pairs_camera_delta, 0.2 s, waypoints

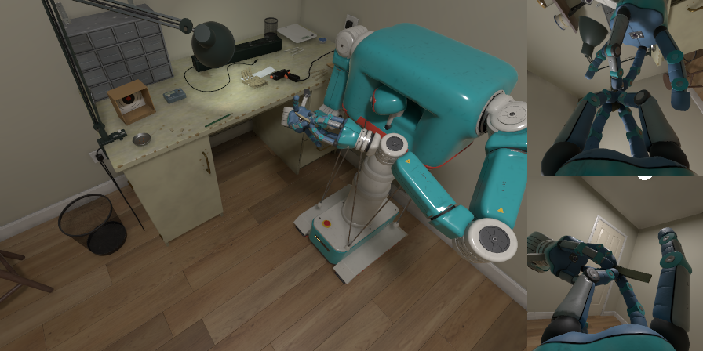R 129 -157 815, 13 26 -96, -87 49 1, 0, tips 0 -3 121, 76 0 122, 0 8 124, -76 0 122. L 145 -147 793, -89 -37 26, 16 28 95, 3, tips 0 7 121, 5 0 122, 0 -9 123, -6 0 123. Camera 1540, 1 -64 -77

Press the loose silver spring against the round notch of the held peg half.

R: position x=+0 y=+0 z=+2 rotation rx=+0.3 ry=+4.6 rz=+11.1 thumb thumb_x=+0 thumb_y=+15 thumb_z=-11 index index_x=+0 index_y=+0 index_z=+0 middle middle_x=+0 middle_y=-31 middle_z=-27 ring ring_x=-1 ring_y=+0 ring_z=-1 | L: position x=+0 y=+0 z=+0 rotation rx=+0.2 ry=-0.1 rz=-0.2 grip=-3 thumb thumb_x=+0 thumb_y=-31 thumb_z=-30 index index_x=-37 index_y=-1 index_z=-38 middle middle_x=+0 middle_y=+43 middle_z=-51 ring ring_x=+41 ring_y=-1 ring_z=-49
